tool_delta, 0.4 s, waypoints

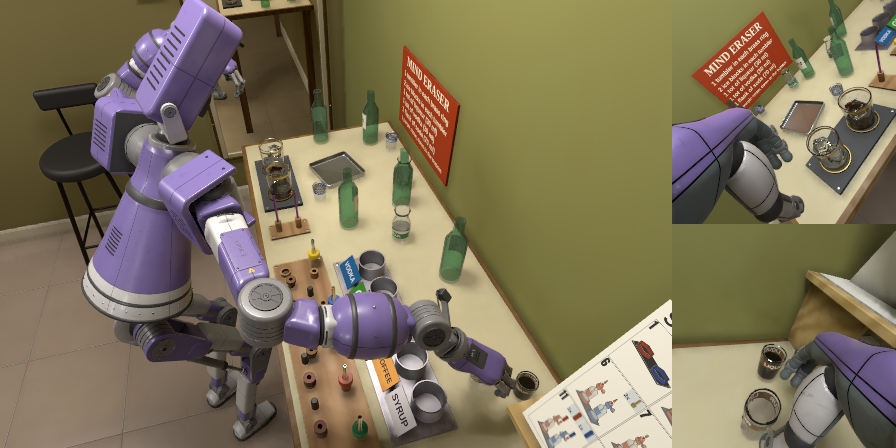R 264 875 465, 16 97 19, 88 -5 -46, 65, tips 15 7 124, 21 87 125, 3 86 125, -13 87 122. L -379 685 1357, 0 100 0, -99 0 13, 40, tips 15 -19 125, 24 -74 125, 6 -75 125, -10 -40 66. Base. Camera 956, -3 69 73, 100 4 0

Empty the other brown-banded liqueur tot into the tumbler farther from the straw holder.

R507519477494466485501t500500499i500500500m500500500r500500500 L500500500500500500501t499500500i500500500m500500500r500500500
